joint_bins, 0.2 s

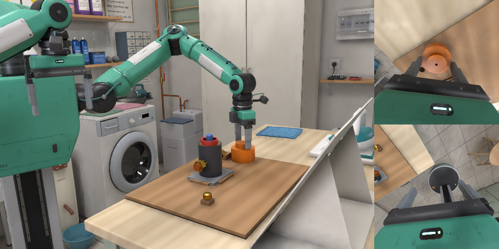R joints 101 6 -63 100 -73 115 -79, 420 61 292, 0 0 -100, 0 -100 0, 110. L joints 10 121 -36 103 117 -63 65, 385 658 79, 0 1 -100, 94 -33 0, 74. Torso joints 574. Camera 1206 -100 413, -82 52 -23, 55 84 -5

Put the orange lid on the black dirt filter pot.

128 128 128 128 128 128 128 255 128 128 128 128 128 128 128 102 128
